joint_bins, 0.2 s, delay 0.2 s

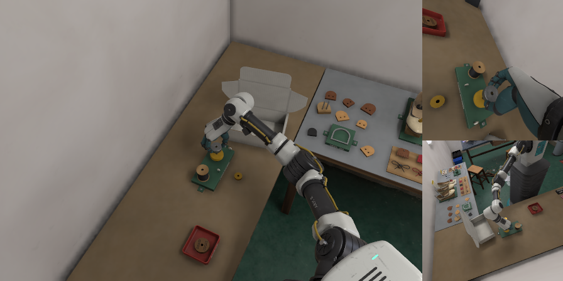R joints 34 59 63 81 -85 -57, 463 -588 912, 0 1 -100, 81 59 1, 35, tips 15 22 124, 24 71 125, 6 72 125, -10 43 56, -22 42 51. Torso joints 325. Base. Camera 204 145 2051, 21 -54 -82, -95 -30 -4

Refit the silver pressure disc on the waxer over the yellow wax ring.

126 128 130 127 129 129 54 128 128 128 128 128 128 128 128 128 128 128 128 128 128 128 128 128 128 128
